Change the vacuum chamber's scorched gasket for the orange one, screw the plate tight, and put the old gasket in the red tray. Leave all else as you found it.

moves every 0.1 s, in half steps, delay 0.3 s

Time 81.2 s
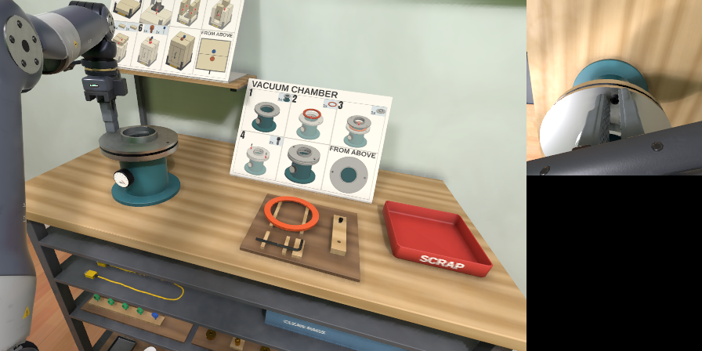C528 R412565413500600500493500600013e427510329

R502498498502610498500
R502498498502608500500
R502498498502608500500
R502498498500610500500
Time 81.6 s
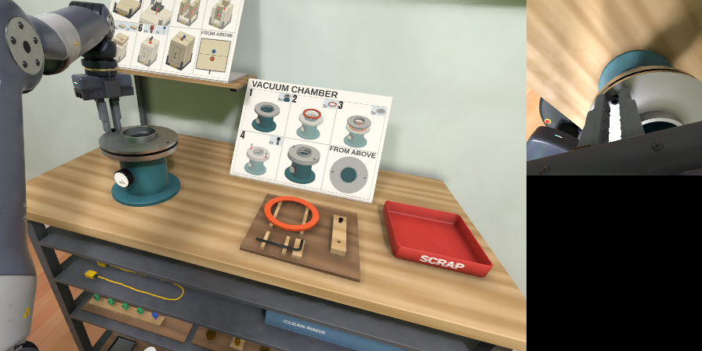C528 R412565413500600499571500571013e427510330

R500498498500610500500
R502500498500610500500
R502500498502610498500
R502498498502610498500
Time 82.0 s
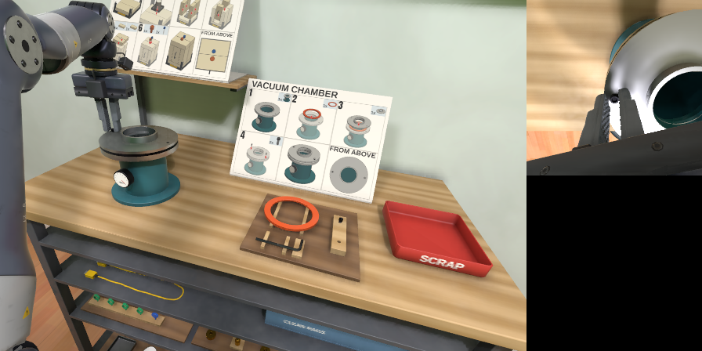C528 R412565413500600500600500495013e427510330

R500498498502608500500
R502498498500610500500
R502498498500610500500
R502498500502608500500
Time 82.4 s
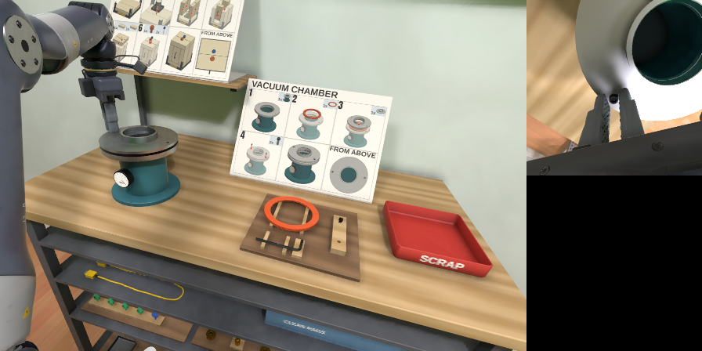C528 R412565413500600500563500422013e427510329

R502498500502610498500
R502498498500610498500
R500500498500610500500
R500498498502604500500
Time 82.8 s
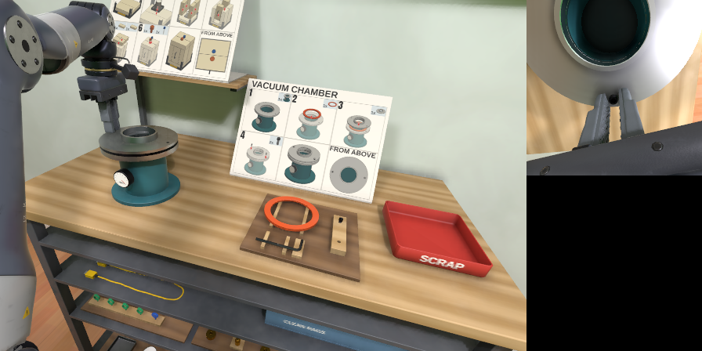C528 R412565413500600500484500401013e427510330

R502498498502564500500
R502498498500520500500
hold
hold
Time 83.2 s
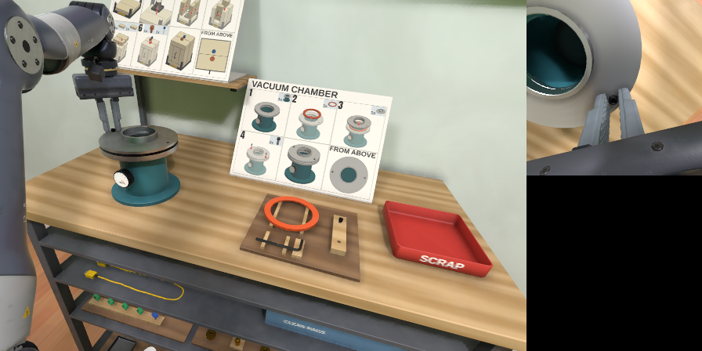C528 R412565413500600500419500441013e427510330

R502500498500490500486
R502500498500474500500
R500498498500440500500
R500498498500408502500
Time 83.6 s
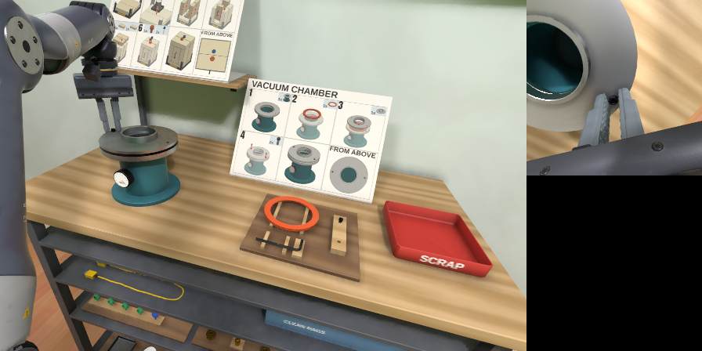C528 R412565413500600499418499443013e427510330

R500498498500394502500
R500498498500388502500
R500498498498388502500
R500498498498390502500
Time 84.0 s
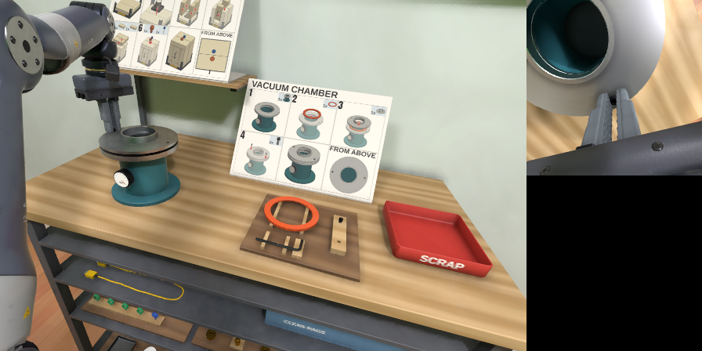C528 R412565413500600500457500410009e427510330

R499498496498392502500
R499498496500390500500
R499498496500390500500
R499498496498390502500
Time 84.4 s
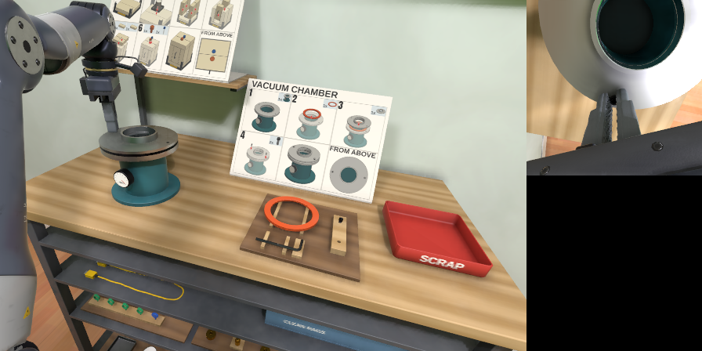C528 R412565413500600500540500408009e427510330

R499498496498390502500
R499498496498390500500
R499498496498390500500
R499498496498390502500
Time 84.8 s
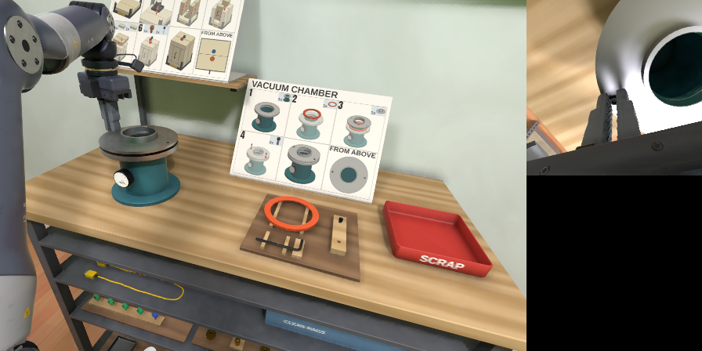C528 R412565413500600500595500469009e427510329

R501498496498390502500
R501498496498390500500
R501498496498390500500
R501498496498390502500
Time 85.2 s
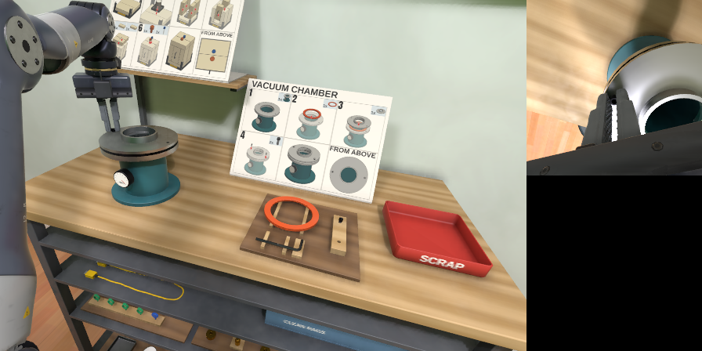C528 R412565413500600500587500550008e427510330

R501498496498390502500
R501498496498390500500
R502498498500392500500
R502498498500390502500
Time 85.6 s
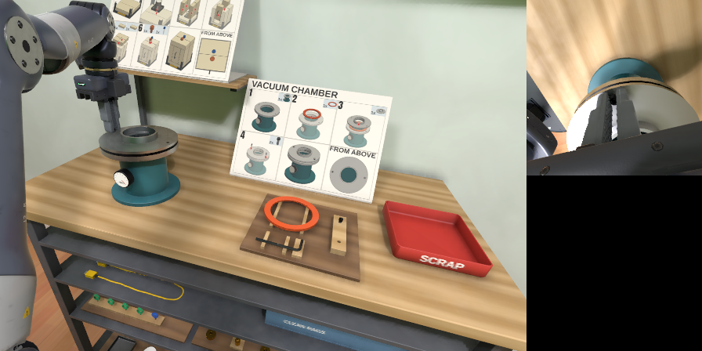C528 R412565413500600500520500598008e427510330

R502498498498390502500
R502498498498398500500
R502498498500436500500
R502498498500478500500
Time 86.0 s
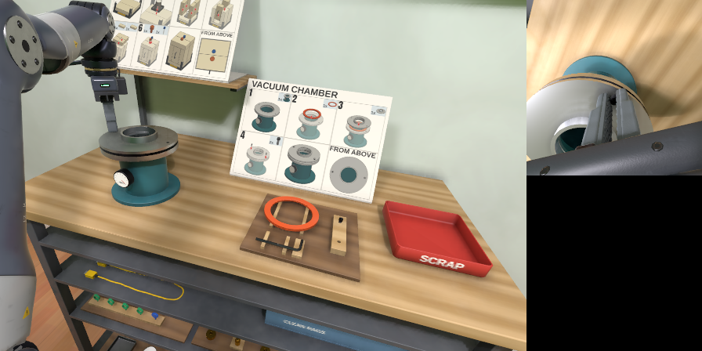C528 R412565413500600500441500581008e427510330

hold
hold
R502498498502510500514
R502498498502526500505
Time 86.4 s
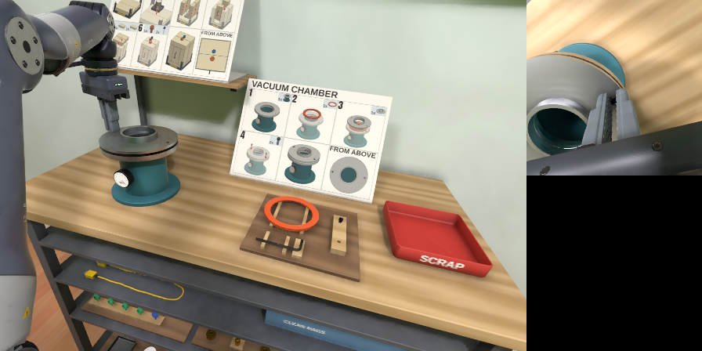C528 R412565413500600499415500552008e427510330

R502498498500560500500
R500498498500592500500
R500498498500606500500
R502498498500610498500
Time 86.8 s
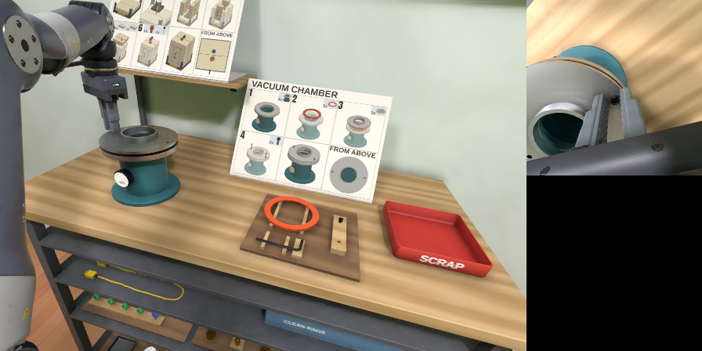C528 R412564413500600500424500565013e427510329

R502500500500610498500
R500500500502608500500
R502498498502610500500
R501498496500610498500
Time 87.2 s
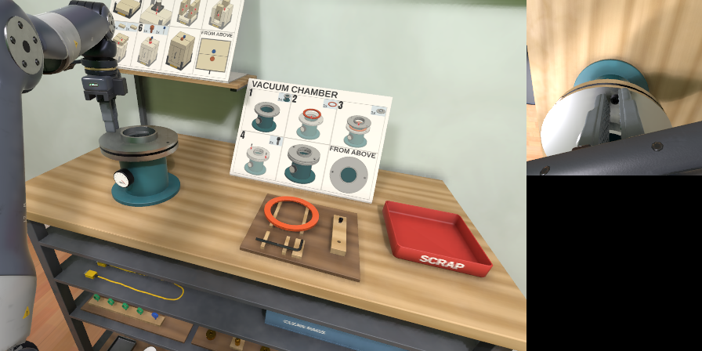C528 R412564413500600499494501600013e427510330

R502498498500610498500
R502498500502610500500
R502498498502610500500
R502498498500610500500
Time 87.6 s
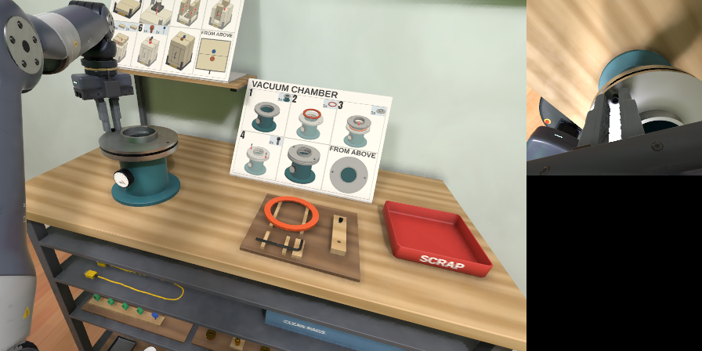C528 R412565413500600499571500571013e427510330

R502500498500608500500
R502500498500610498500
R500498498502610498500
R500498500502610500500
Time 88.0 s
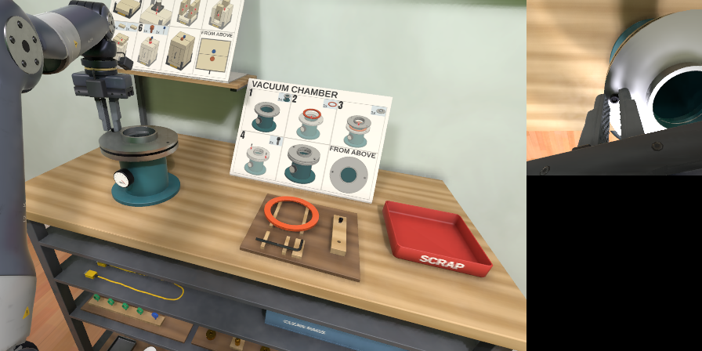C528 R412564413500600500600500495013e427510330

R502498498502610500500
R502498498500610500500
R502498498500610500500
R502498500502610498500
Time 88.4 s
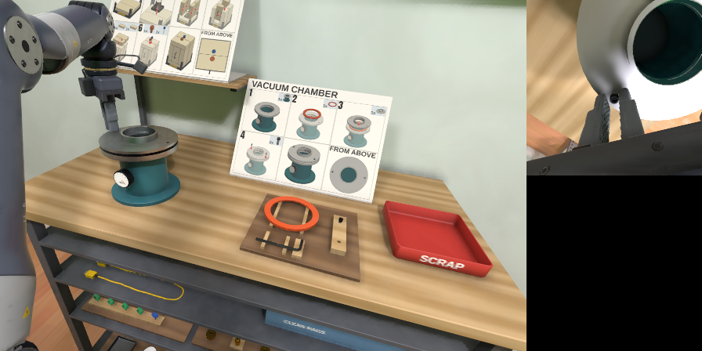C528 R412565413500600500563500422013e427510330

R502498498502612498500
R500500498502610500500
R502500498500610500500
R502498498500602500500
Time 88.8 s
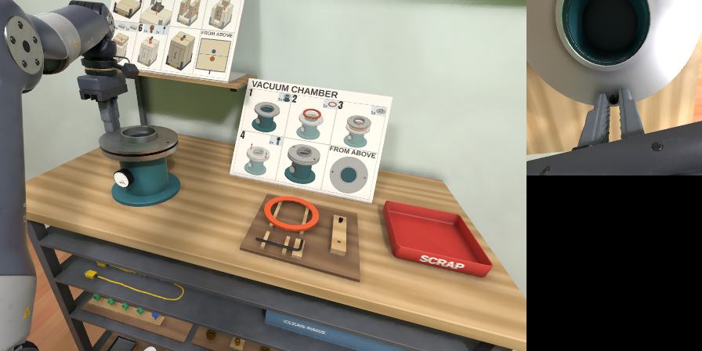C528 R412564413500600500484500401013e427510330

R502498498500564500500
hold
hold
R500498500502500500500
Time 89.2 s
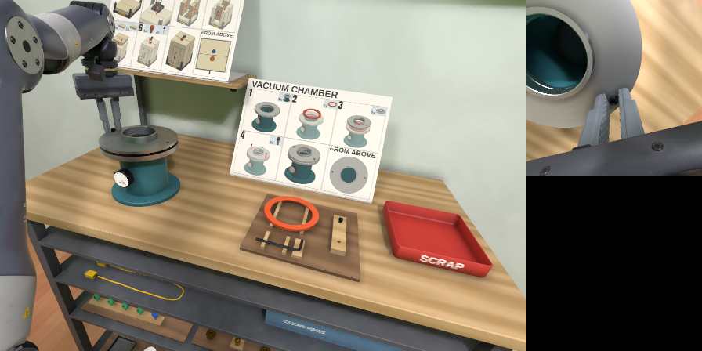C528 R412565413500600499419499441013e427510330

hold
R502498498500500500500
R502498498500498500486
R502498498500490500500
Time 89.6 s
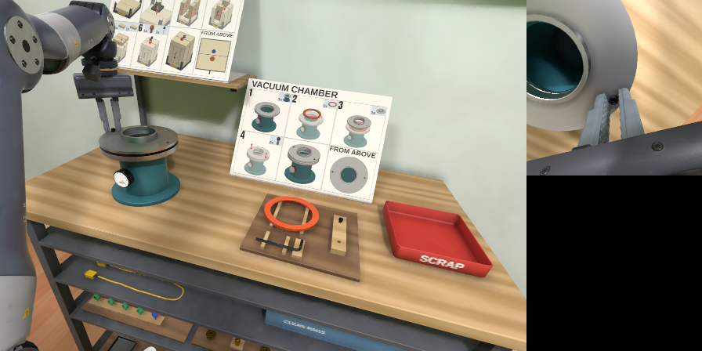C528 R412565413500600500417500444013e427510330

R502500498500476500500
R501500496500442500500
R501500496498406500500
R501500496498392500500
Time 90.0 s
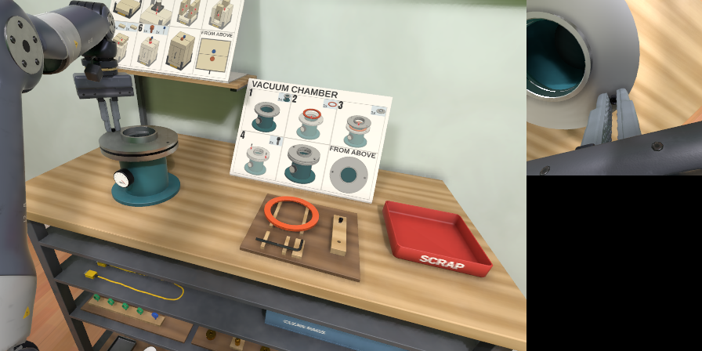C528 R412564413500600500421500439009e427510330

R501500496498390502500
R502500498498390502500
R501500496498390500500
R501500496498390500500
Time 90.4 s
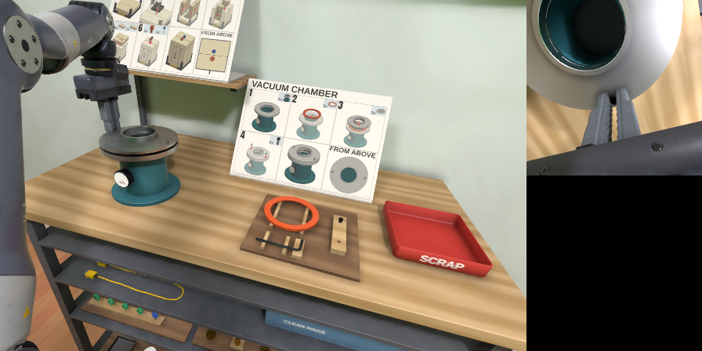C528 R412564413500600500478500402009e427510329

R501498496498390500500
R501498496498390500500
R501498496498390502500
R501498496498390502500
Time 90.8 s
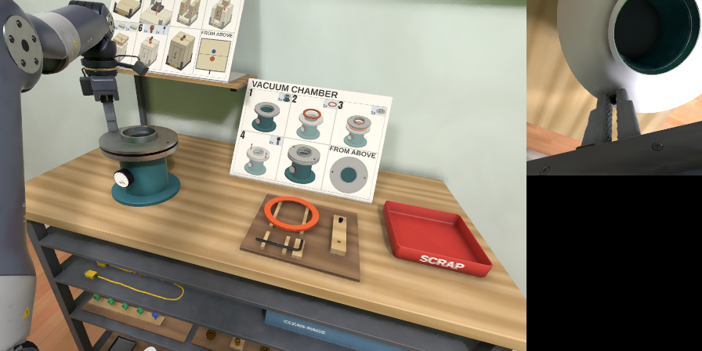C528 R412564413500600500558500419009e427510329

R501498496498390500500
R501498496498390500500
R501498496498392500500
R501498496498390500500
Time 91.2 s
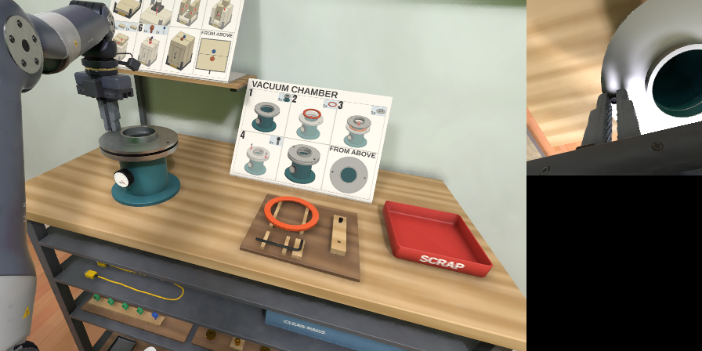C528 R412564413500600500599500489009e427510329

R501498496498390502500
R501498496498390502500
R501498496498390500500
R501498496500390500500
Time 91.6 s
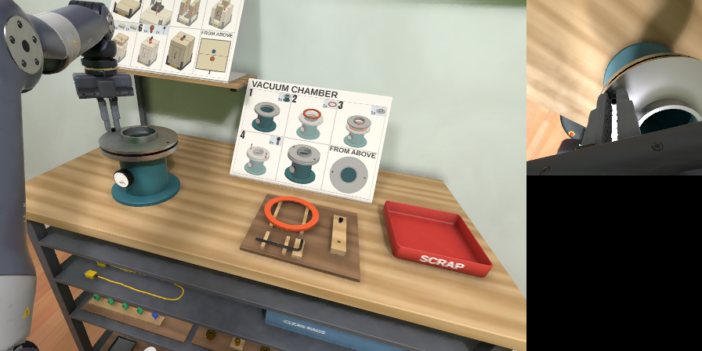C528 R412564413500600500574500567009e427510330

R501498496498390502500
R501498496498390502500
R501498496498390500500
R501498496500392500500
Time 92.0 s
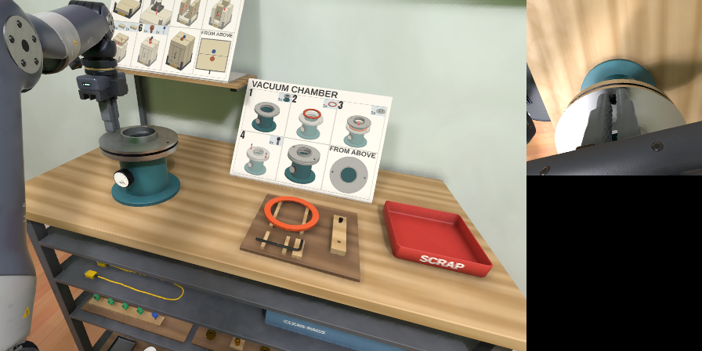C528 R412564413500600500500500600008e427510329

R501498496500398502500
R501498496498436500500
R501498496498478500500
hold
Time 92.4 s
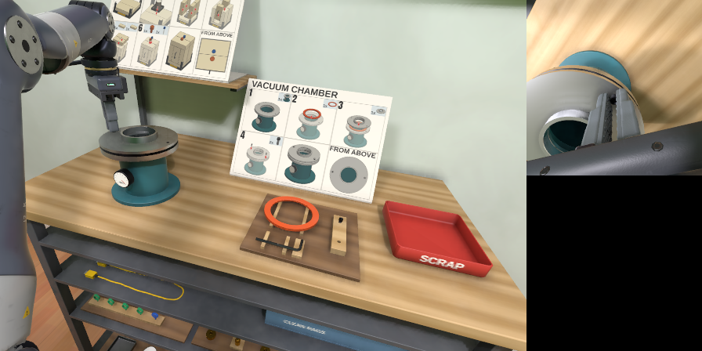C528 R412564413500600500426500567008e427510329

R502498498500500500500
hold
R501498496500502500514
R501498496500510500505
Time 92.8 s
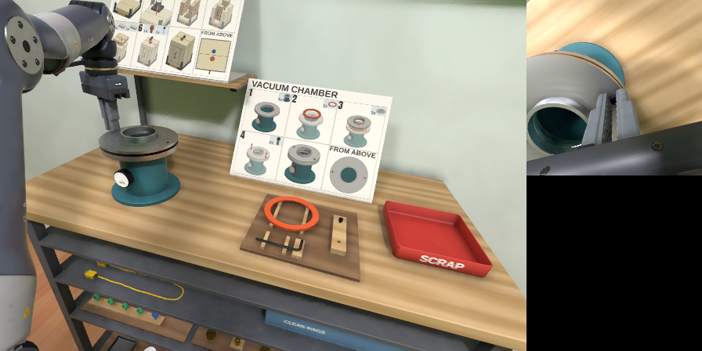C528 R412564413500600500414500552009e427510330

R502498498500526500500
R502498500500560500500
R502500498500594500500
R500500498502608500500
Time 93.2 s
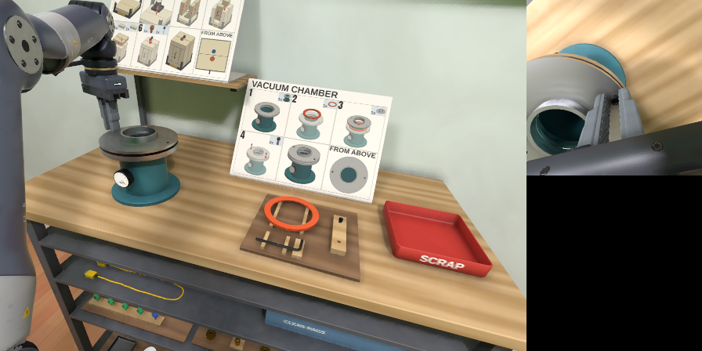C528 R412564413500600500417500556014e427510330

R500498498502608498500
R502498498500610498500
R502498498500610500500
R502498500502610500500
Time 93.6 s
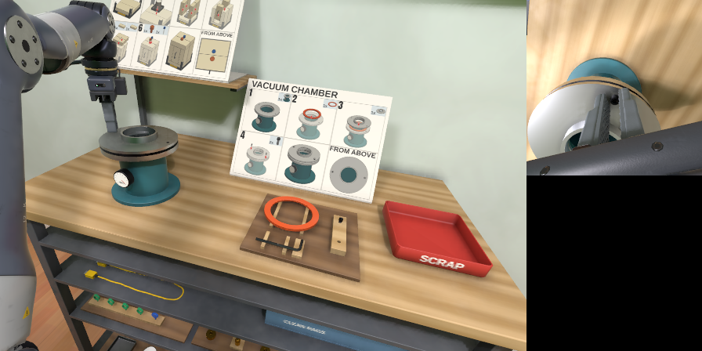C528 R412564413500600500473500596014e427510329

R502498498502610498500
R502498498500610500500
R502498498500610500500
R502500498500610500500
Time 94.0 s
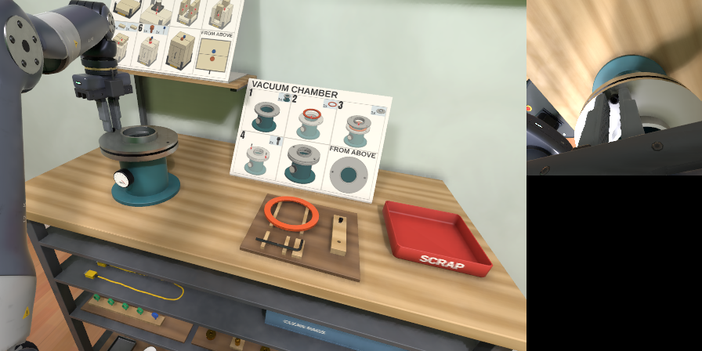C528 R412564413500600500554500584014e427510330

R500500498502608498500
R500498500502608498500
R500498498500610500500
R502498498500612500500
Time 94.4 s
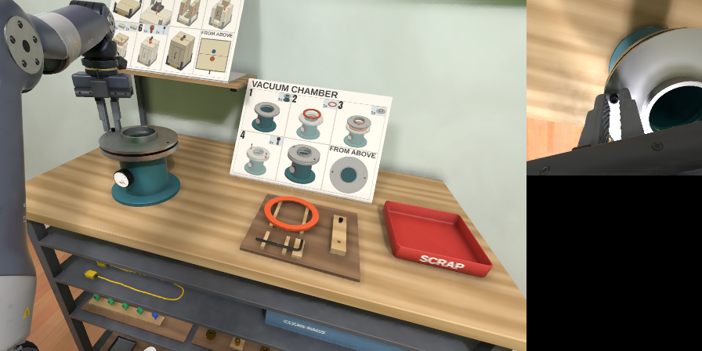C528 R412564413500600500599500516014e427510330

R502498498502610500500
R502498498502608500500
R502498498500610500500
R502498500500610498500
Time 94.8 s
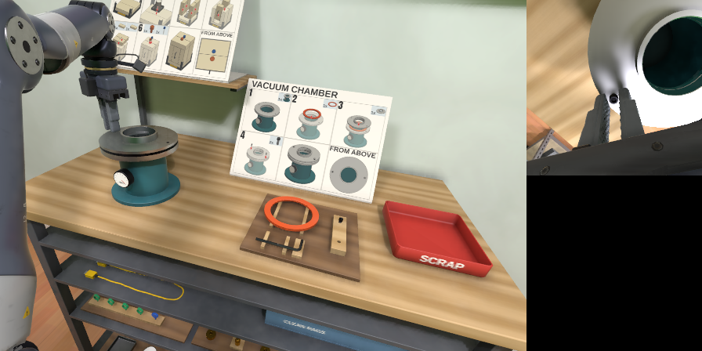C528 R412564413500600499578500437014e427510330

R502500500502612498500
R500500498502610500500
R502498498502610500500
R502498498500610498500
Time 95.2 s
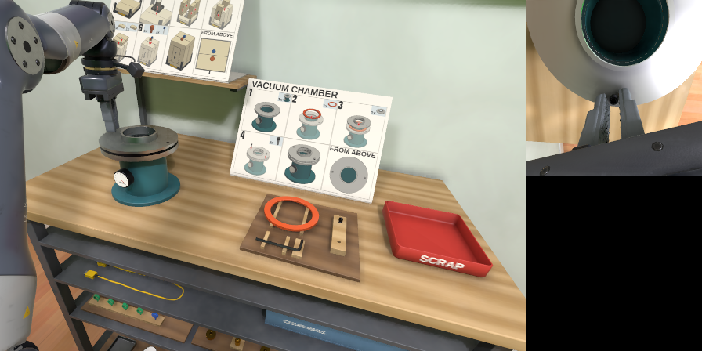C528 R412564413500600499505499400014e427510330

R502498498500604500500
R502498498502562500500
R502498498500522500500
hold
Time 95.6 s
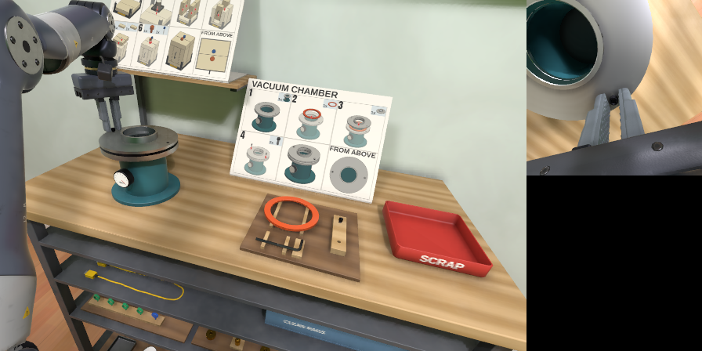C528 R412564413500600499429499430014e427510330

hold
R502498498502490500486
R500498500502474500500
R500498498500440500500
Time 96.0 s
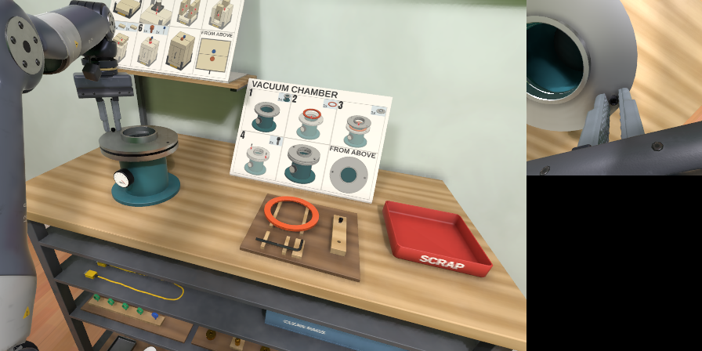C528 R412564413500600499417499444014e427510330

R500498498498406502500
R500498498498392502500
R500498498500390502500
R500498498500388502500
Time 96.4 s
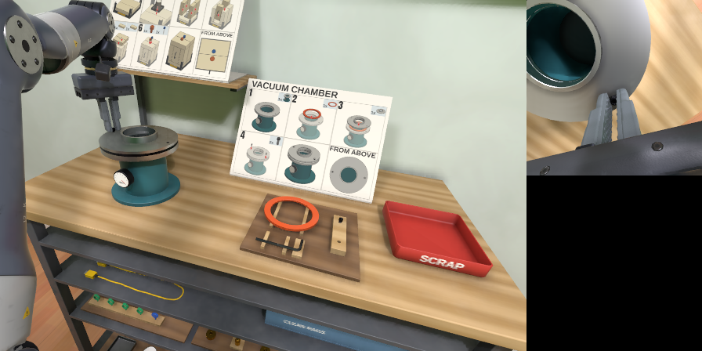C528 R412564413500600500440500420009e427510329

R500498498498390502500
R499498496498390500500
R499498496498390502500
R499498496498390502500
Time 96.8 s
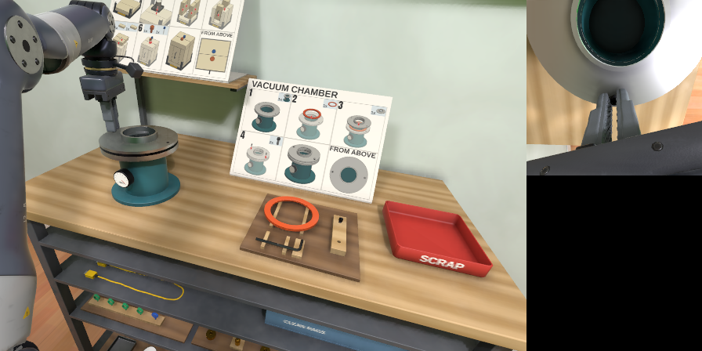C528 R412564413500600500520500402009e427510330

R499498496498390500500
R499498496498390500500
R499498496498390502500
R499498496498390502500
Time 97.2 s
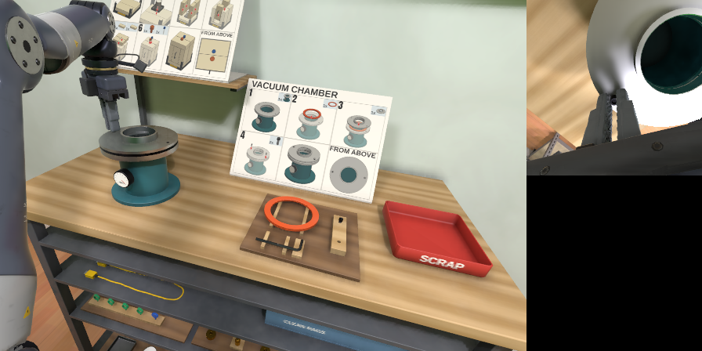C528 R412564413500600500586500449009e427510330

R501498496498390502500
R501498496498392502500
R501498496498390500500
R501498496498390500500
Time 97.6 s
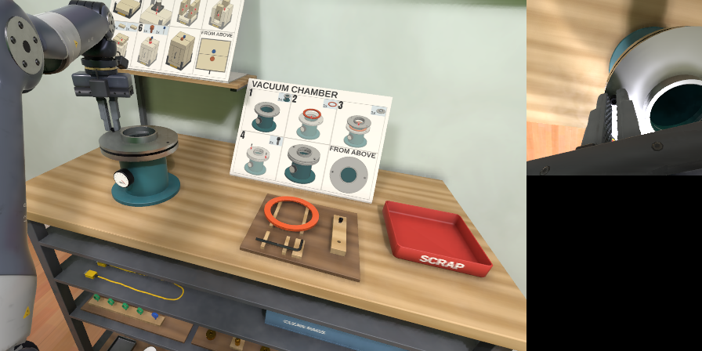C528 R412564413500600500595500531009e427510330

R501498496498392502500
R501498496498392502500
R502498498500390502500
R502498498500388500500
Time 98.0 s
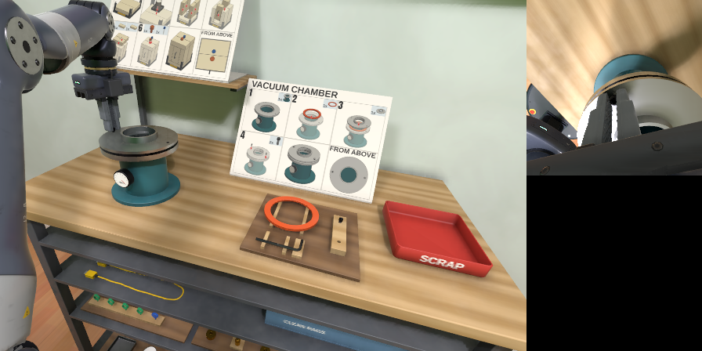C528 R412564413500600500540500591009e427510330

R502498498500390500500
R502498498500390502500
R502498498500398502500
R502496498500438500500
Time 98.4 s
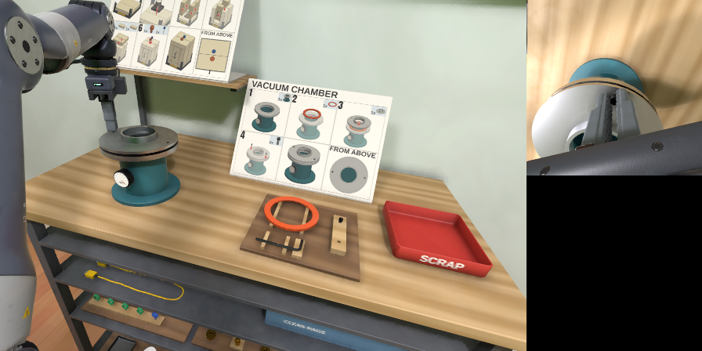C528 R412564413500600500459500591009e427510330

R502494498500478500500
R502494500
hold
hold
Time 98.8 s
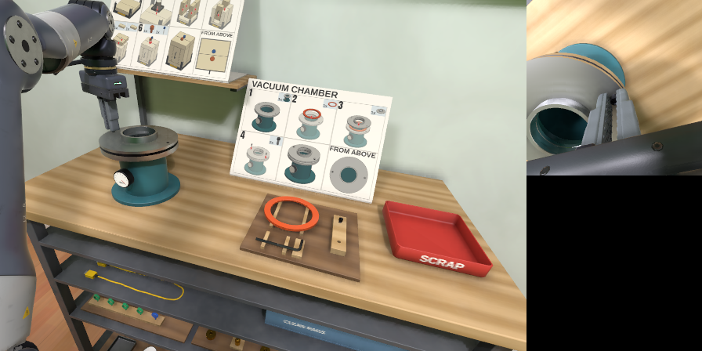C528 R412564413500600500415500552009e427510330

hold
R500486498
R501472496
R505470491500504500500
R509474480500512500500
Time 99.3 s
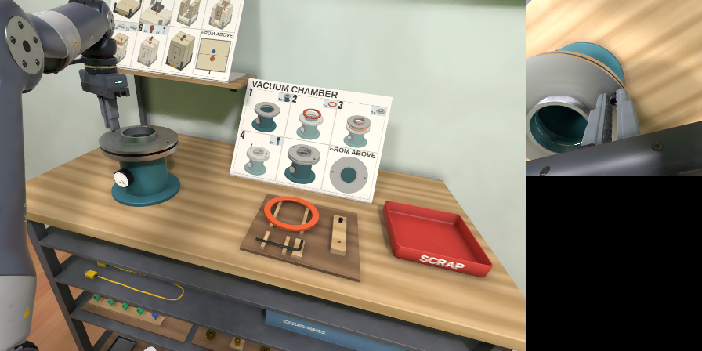C528 R412563413500600500415500552009e427510330

R517480455500530500500
R529488429500548500500
R546492418500560500500
R563494421500566498500
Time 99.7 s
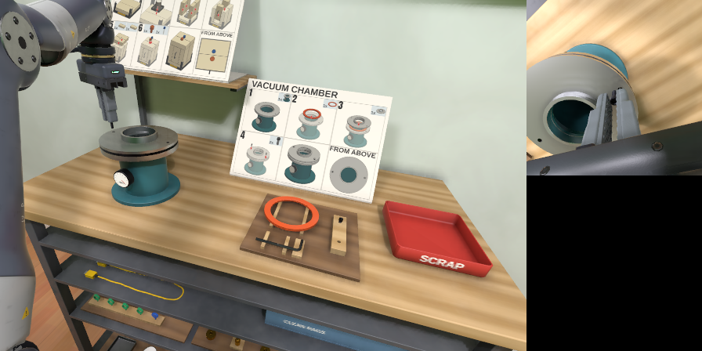C528 R413557410500600500419500558009e427509328

R585496438500570498500
R606496455500576500500
R618500467498578500500
R621506471498576498500
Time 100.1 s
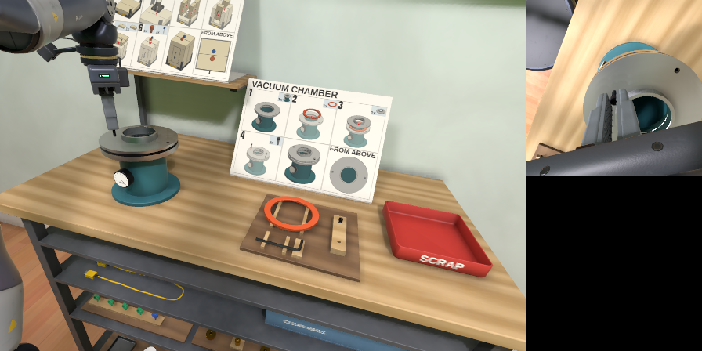C528 R425556394500600500454500589009e432500311

R621510473500576498500
R619516473500578498500
R619522473500578498500
R621528471500576498500
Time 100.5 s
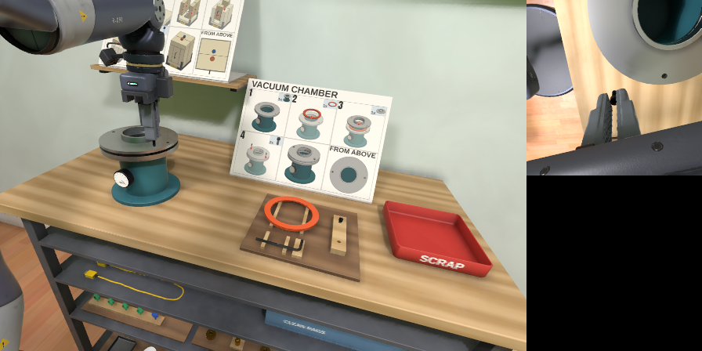C528 R451557386499600500511500599009e438498303

R619528469500576498500
R617528469500576498500
R617530471500576498500
R619532471498578498500
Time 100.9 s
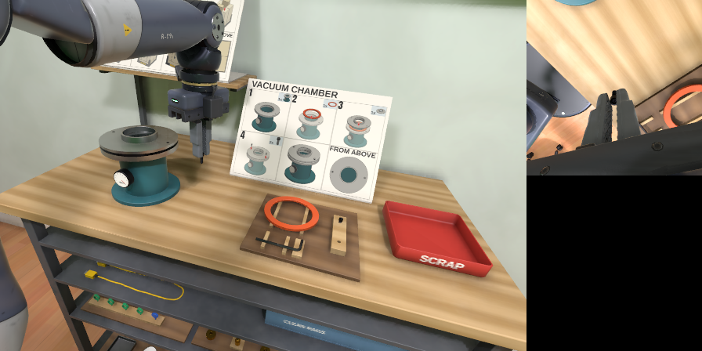C528 R477562380499600500565501576009e443498302

R617530473500576498500
R619530471500576498500
R619528471500576498500
R617528471500576498500
